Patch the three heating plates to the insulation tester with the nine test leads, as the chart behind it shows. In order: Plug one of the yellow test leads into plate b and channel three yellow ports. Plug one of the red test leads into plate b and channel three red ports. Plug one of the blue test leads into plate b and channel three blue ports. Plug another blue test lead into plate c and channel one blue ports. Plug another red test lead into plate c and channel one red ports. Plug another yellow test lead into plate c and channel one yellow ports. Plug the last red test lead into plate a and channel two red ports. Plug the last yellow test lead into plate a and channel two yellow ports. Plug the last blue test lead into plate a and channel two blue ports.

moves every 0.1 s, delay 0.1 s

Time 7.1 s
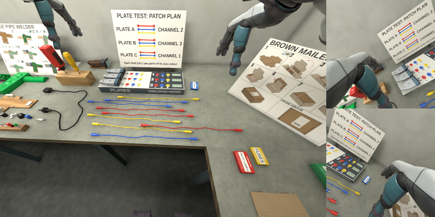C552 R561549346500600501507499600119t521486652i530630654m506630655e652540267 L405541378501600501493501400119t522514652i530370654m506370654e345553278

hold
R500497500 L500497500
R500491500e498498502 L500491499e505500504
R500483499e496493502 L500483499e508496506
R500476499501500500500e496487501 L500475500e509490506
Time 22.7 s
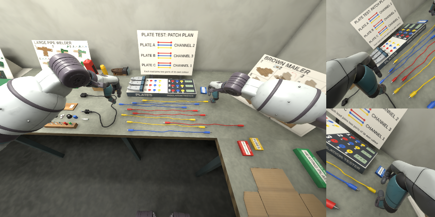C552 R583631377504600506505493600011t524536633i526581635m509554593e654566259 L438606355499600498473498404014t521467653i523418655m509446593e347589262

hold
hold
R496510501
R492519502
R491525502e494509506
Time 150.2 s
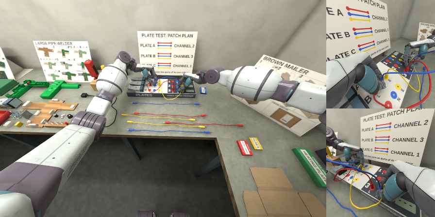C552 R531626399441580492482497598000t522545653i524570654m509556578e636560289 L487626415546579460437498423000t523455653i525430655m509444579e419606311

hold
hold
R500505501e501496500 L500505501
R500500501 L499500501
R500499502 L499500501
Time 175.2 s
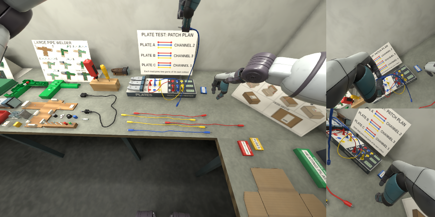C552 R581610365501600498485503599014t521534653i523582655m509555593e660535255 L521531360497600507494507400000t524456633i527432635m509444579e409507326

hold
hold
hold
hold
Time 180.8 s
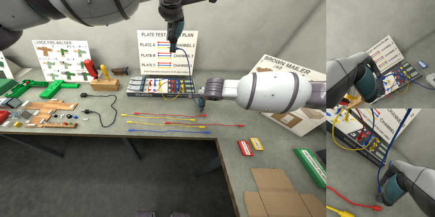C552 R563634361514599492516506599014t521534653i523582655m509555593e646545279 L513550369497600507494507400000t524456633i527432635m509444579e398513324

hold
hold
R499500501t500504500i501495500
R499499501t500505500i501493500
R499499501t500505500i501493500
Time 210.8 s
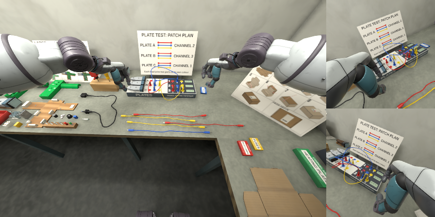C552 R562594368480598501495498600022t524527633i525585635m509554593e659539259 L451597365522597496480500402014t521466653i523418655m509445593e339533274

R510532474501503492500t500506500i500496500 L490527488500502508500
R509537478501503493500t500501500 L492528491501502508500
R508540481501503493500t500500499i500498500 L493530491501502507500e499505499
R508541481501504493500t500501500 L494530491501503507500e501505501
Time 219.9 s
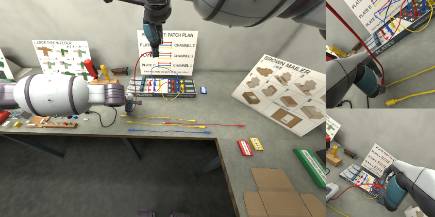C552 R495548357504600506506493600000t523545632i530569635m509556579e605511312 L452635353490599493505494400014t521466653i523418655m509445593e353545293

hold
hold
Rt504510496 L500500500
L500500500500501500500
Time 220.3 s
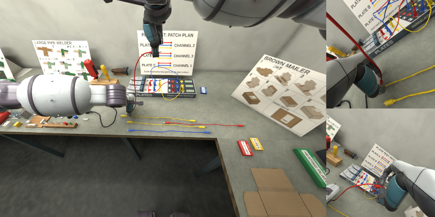C552 R495548357504600506506493600000t523545632i530569635m509556579e605511312 L452635353490599493505494400014t521466653i523418655m509445593e353545293

L500500499501505499500
L499500498503511498500
L498500497504516497500
L497499497504518497500
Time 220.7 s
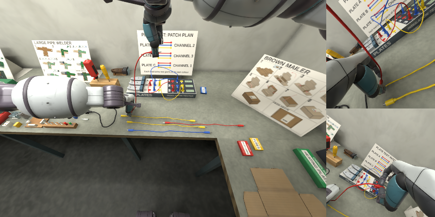C552 R495548357504600506506493600000t524545632i531569635m509556579e605511312 L452635352491600498492497400014t521466653i523418655m509445593e350545288

L498499497504516496500
L499500498503512497500
L499501499502507498500
hold
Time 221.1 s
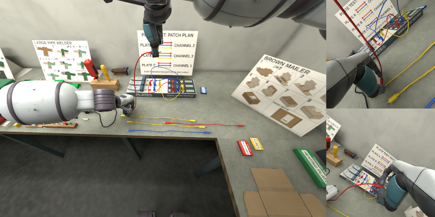C552 R495548357504600506506493600000t524545632i531569635m509556579e605511312 L452634352494600503474502403014t521466653i523418655m509445593e345545282

hold
hold
Lt500498500i500502500
Lt500495500i500505500
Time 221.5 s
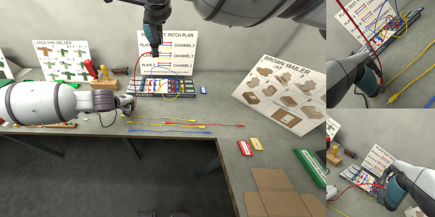C552 R495548357504600506506493600000t524545632i531569635m509556579e605511312 L451634352495600503474502403014t521466653i523418655m509445593e345545282

Rt504511496
Lt500496500i500505500
Lt500497500i500505500
Lt500497500i501505500
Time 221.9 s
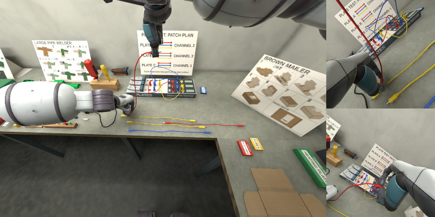C552 R495548357504600506506493600000t524545632i531569635m509556579e605511312 L451634352495600503474502403005t521461653i524424655m509445593e345545282

Lt500497500i501506500
Lt500496500i501505500
Lt500496500i501506500
Lt500497499i500504498m500500499
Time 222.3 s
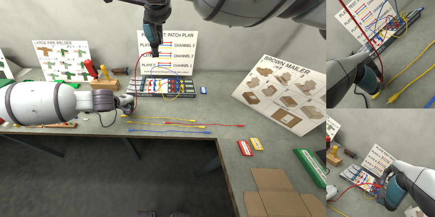C552 R495548357504600506506493600000t524545632i531569635m509556579e605511312 L451634352495600503474502403001t521458653i524429656m509445593e345545282

Lt501491497i501510496m500500496
Rt505511495 Lt502485495i502515494
Lt502484495m500500496
Lt502484495i503515495m500500496
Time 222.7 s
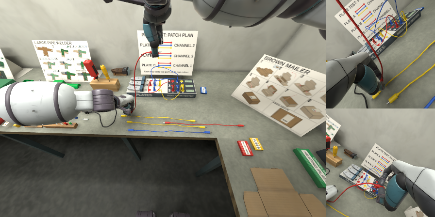C552 R495548357504600506506493600000t525545632i531569635m509556579e605511312 L451634352495600503474502403000t521457653i524431655m509445589e345545282

Lm500500496
Lm500500496
Lm500500496
hold
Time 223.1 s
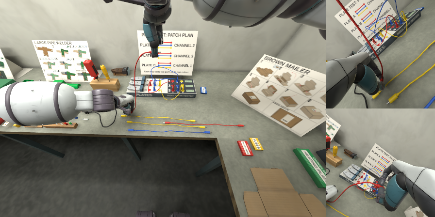C552 R495548357504600506506493600000t526545632i531569635m509556579e605511312 L451634352495600503474502403000t521457653i526431655m509445584e345545282

R505508499 L500495499t503484495m500500496
R514522498 L500486499e499491499
R524536497 L501478500
R531545496e532525487 L502472501m500499498
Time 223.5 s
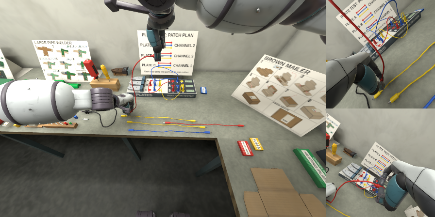C552 R501557356505600507506493600000t526545632i531569635m509556579e610516310 L452628352495600504474502403000t521457653i526431655m509445580e344543281

R533550497e535527484 L504471501499500499500
R533551497e533529483 L507471501498499497500
R532550497e531530482 L511474503498499495500
R533552496e533530479 L515478503497499493500
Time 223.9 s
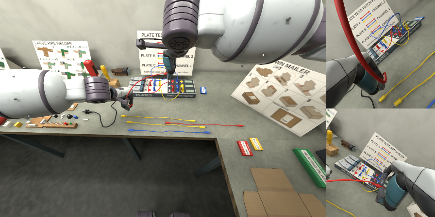C552 R514578355505600507506493600000t526545632i531569635m509556579e623527303 L455617352500600501475501403000t521457653i526431655m509444578e344538280

R533549497e532528477 L518477505497499492500
R534551496e529528476 L520480504496498491500
R533551496e529526475 L521482504496498491500t504484495
R532550497e527526474 L521482505497498491500
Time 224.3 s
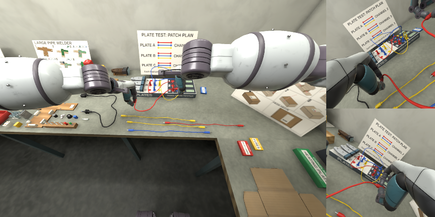C552 R526596353505600507506493600000t526545632i531569635m509556579e634538293 L462610353510599497477499403000t521457653i526431655m509444578e345536283

R532551496e526525473 L521482504497499491500
R533551496500500501500e523522472 L521481504497499490500
R533550496 L521482504496499490500
R533550496 L521482504497498490500
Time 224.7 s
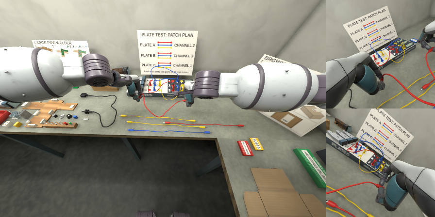C552 R541619351504600506506493600000t526545632i531569635m509556579e644547282 L473602354525597492479497402000t521457653i526431655m509444578e347535286

R531550496e517519474 L521483504497498490500
R527548497e514516478 L520484504497498491500
R519542498e508515485 L517485504497499492500
R510535499e502515493 L514488503497499493500
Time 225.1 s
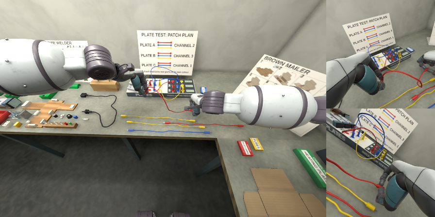C552 R550635350504600506506493600000t526545632i531569635m509556579e649555273 L480596355535593488480495402000t521457653i526431655m509444578e349534289

R503524500 L509491502
L505496501499500497500
L501499500500500499500t505484495
hold
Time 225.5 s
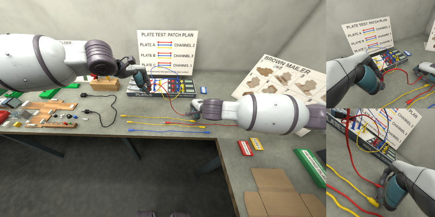C552 R551641350504600507506493600000t526545632i531569635m509556579e649557273 L483593356539591487481494402000t522457653i526431655m509444578e350534290

hold
hold
Rt505511495
Rt502506498i499493496
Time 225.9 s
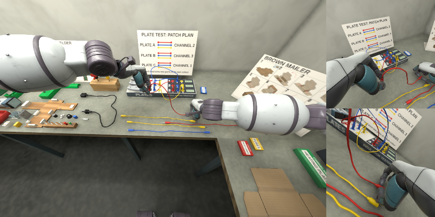C552 R551641350504600507506493600000t526545632i531569635m509556579e649557273 L483593356539591487481494402000t523457653i526431655m509444578e350534290

Rt499500500i500499500
Rt499500500i501500500
Rt500500499i501501500
Rt500500499i500501499
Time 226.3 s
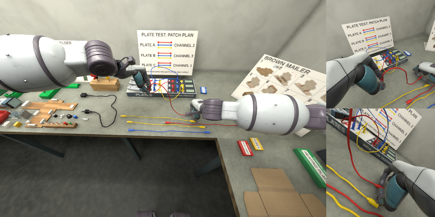C552 R551641350504600507506493600000t525543633i531570635m509556579e649557273 L483593356539591487481494402000t523457653i526431655m509444578e350534290

Rt501499499i500501499
Rt501495500i500505499m500500501
Rt500492500i499510500m500499506
Rt499492501i498508501m500500507
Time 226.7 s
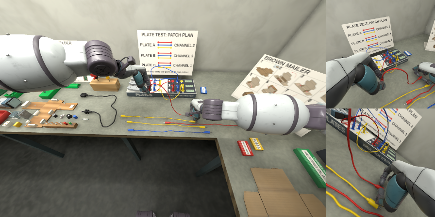C552 R551641350504600507506493600007t526539632i530576634m509556581e649557273 L483593356539591487481494402000t523457653i526431655m509444578e350534290

R500501500t498494501i497504501m500500507
R505495500m500500507
R515482499t498498501i498499500m500499506
R521471499t499501501m500499505
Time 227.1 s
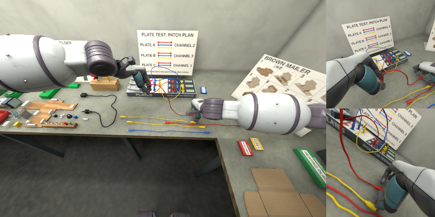C552 R553638350504600506506493600014t524533633i527580635m509555590e651556270 L483593356539591487481494402000t523457653i526431655m509444578e350534289

R522468499t500503500i499500500e515480480
R516477499t500504500e511485485
Re506490493
R501499500
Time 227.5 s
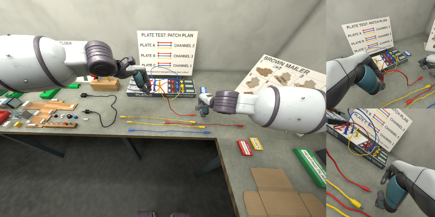C552 R559629350504600507506493600010t524536634i526579635m509554593e655550264 L483594356539591487481494402000t523457653i526431655m509444578e350534290

hold
hold
hold
hold
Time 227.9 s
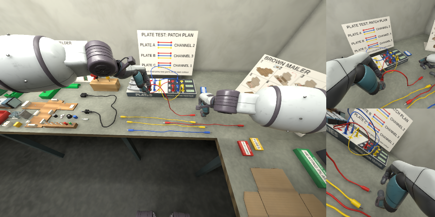C552 R559629349504600507506493600009t524537634i526579635m509554593e655550264 L483594356539591487481494402000t523457653i526431655m509444578e350534290

Rt500499501i499502503
Rt501492509i497511512
Rt501477518i496530518
Rt501463517i496541513
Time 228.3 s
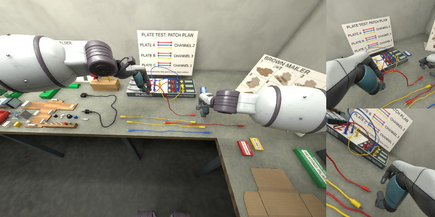C552 R559629349504600507506493600027t525527644i523595649m509554593e655550264 L483594356539591487481494402000t523457653i526431655m509444578e350534290

Rt499463509i499533504
Rt498475501i500515500
Rt497488498i500506498
Rt498494498
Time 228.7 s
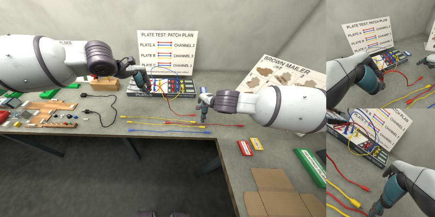C552 R559629349504600507506493600081t523489653i521627654m509554593e655550264 L483594356539591487481494402000t523457653i526431655m509444578e350534290

hold
Ri500504499
hold
hold
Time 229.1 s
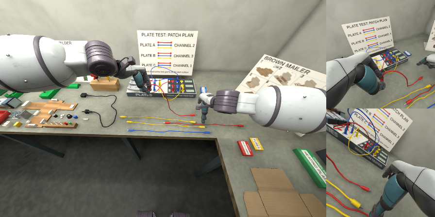C552 R559629349504600507506493600084t522486652i521627654m509554593e655550264 L483594356539591487481494402000t523457653i526431655m509444578e350534290

R501500501500499500500t500508502i500497501 L504497501
R502499501499498500500t500511501i500493501 L507493501
R503498502t500513501i500490501 L510489501
R503498502499498500500t499511500i500490500 L511488501e508492509
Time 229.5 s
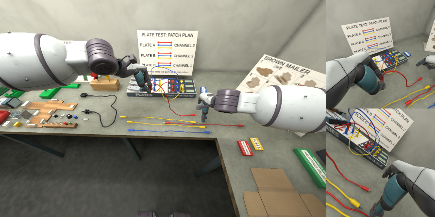C552 R560629350504600506504494600067t522499653i521618655m509554593e655549264 L486591356539591487481494402000t523457653i526431655m509444578e352533291

R503499501499498500500t499510500i500491500 L513487501e508492510
R503499501499497501500t500510500i500491500 L514486501e508491510
R503499502499497501500t500511500i500490500 L515485501
R503497502498497501500t500511500i500490500 L515483502
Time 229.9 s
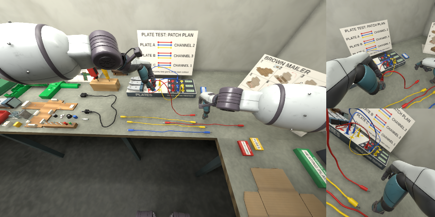C552 R561628351503600505501495600050t521510653i521607655m509554593e656548262 L490586356539591487481494402000t523457653i526431655m509444578e355530296

R503499502498497500500t500511500i500489500 L515485502
R504497503499497500500t500510500i500489500 L515485502
R504498503499496500500t500509500i500489500 L515485501
R504497502498496501500t500509500i501490500 L516484501
